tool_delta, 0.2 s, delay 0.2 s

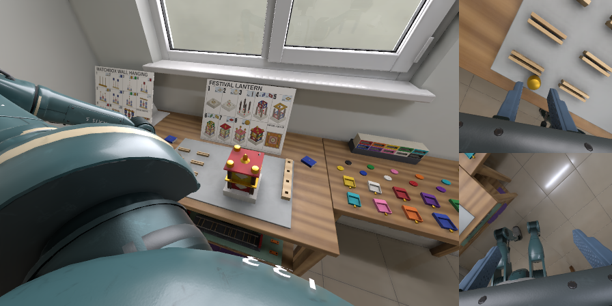R 386 149 -19, 0 100 0, 66 0 -75, 110. L -254 473 397, 1 100 0, 100 -1 1, 38. Base. Head 48 42. Camera 531, 0 67 74, 100 0 0

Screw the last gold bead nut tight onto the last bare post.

R500500500 L499499500501500497500 B500500500
